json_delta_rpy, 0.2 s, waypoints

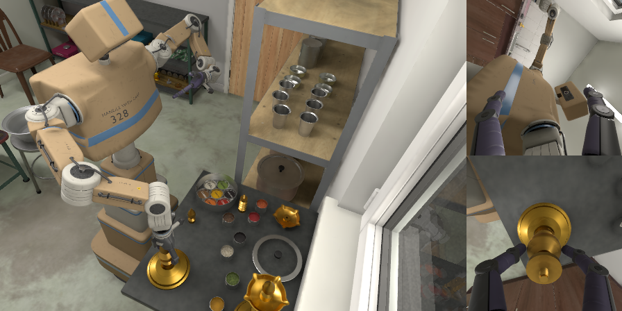R 466 -318 119, 0 0 -100, 96 -29 0, 59, tips 0 -38 146, 0 37 146. L 181 237 407, -7 -97 21, 51 15 85, 126, tips 0 75 146, 0 -74 147. Base. Camera 837 -690 1119, -28 65 -70, 89 45 7

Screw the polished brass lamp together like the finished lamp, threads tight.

{"right": {"position": {"x": 0.3, "y": 2.1, "z": 8.9}, "grip": 0.48, "thumb": {"thumb_x": 0.0, "thumb_y": -0.2, "thumb_z": 0.0}, "index": {"index_x": 0.0, "index_y": 0.4, "index_z": 0.0}}, "left": {"position": {"x": 0.1, "y": -0.1, "z": 0.0}}, "base": {"forward": 0.0, "left": 0.1, "turn_left": 0.0}}
